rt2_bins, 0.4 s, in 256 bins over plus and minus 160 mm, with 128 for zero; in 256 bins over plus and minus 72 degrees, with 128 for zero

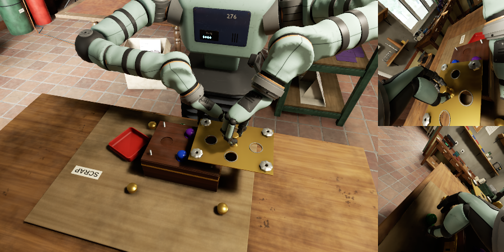R 446 42 49, 0 0 -100, 17 98 0, 42, tips 12 12 104, 20 67 105, 6 66 105. L 555 114 152, -1 -2 -100, -79 61 0, 12, tips 13 -28 104, 19 -54 105, 3 -51 103. Base. Camera 947 119 558, -68 -20 -70, -26 97 -2

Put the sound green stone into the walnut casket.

0 130 131 117 127 128 128 160 128 134 128 128 122 128 128 123 128 128 128 128 128 128 128 255 128 128 128 128 128 128 128 128 128 128 128 128
